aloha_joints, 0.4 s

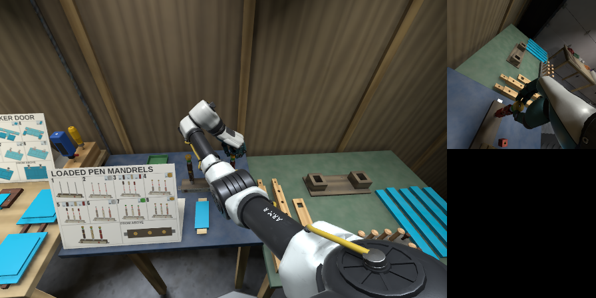R joints 52 8 44 -30 -112 110, 537 -404 1005, 0 0 -100, -57 -82 0, 18, tips 15 30 124, 24 63 125, 6 63 125, -10 40 64, -21 39 58. Torso joints 447. Base. Head -33 41. Camera 64 -50 1557, 62 -41 -67, -55 -84 0
[0.910, 0.134, 0.775, -0.522, -1.961, 1.924, 0.18, 0.015, 0.030, 0.124, 0.024, 0.063, 0.125, 0.006, 0.063, 0.125, -0.010, 0.040, 0.064, -0.021, 0.039, 0.058, 0.447, 0.000, 0.000, 0.000, -0.579, 0.724]

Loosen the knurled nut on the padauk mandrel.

[0.704, 0.141, 1.149, -0.556, -1.817, 1.436, 0.03, 0.016, 0.040, 0.122, 0.023, 0.058, 0.123, 0.006, 0.058, 0.123, -0.010, 0.040, 0.059, -0.021, 0.040, 0.054, 0.447, 0.000, 0.000, 0.000, -0.577, 0.724]
